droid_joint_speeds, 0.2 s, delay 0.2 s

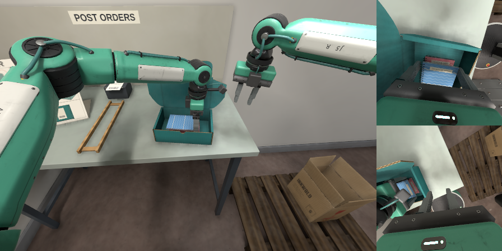R joints 117 40 -102 98 -72 87 -110, 601 -183 186, 9 6 -99, -23 -97 -8, 36. L joints 109 9 -111 79 112 -77 -30, 626 -25 61, -1 -1 -100, -100 7 1, 95. Torso joints 517. Base. Head 1 41. Camera 140 1 466, 75 2 -66, 2 -100 0

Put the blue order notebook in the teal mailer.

[0.00, 0.00, 0.00, 0.00, 0.00, 0.00, 0.00, 0.68, -0.03, -0.01, -0.02, 0.02, -0.06, 0.05, 0.03, 0.00, 0.000, 0.000, 0.000, 0.00, 0.00, 0.00]
